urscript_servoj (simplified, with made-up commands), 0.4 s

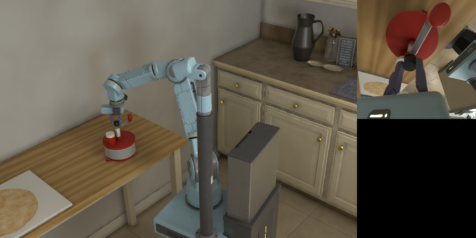R joints 45 32 56 96 -51 79 -124, 551 -57 181, 0 1 -100, -86 -51 -1, 26. Torso joints 503. Base. Camera -697 1260 1222, 49 -71 -50, -84 -54 -5
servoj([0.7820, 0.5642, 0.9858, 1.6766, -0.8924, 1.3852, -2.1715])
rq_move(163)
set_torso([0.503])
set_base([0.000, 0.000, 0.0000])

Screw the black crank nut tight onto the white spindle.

servoj([0.6908, 0.4999, 0.8386, 1.6911, -0.7768, 1.3286, -1.5397])
rq_move(255)
set_base([0.000, 0.000, -0.0001])
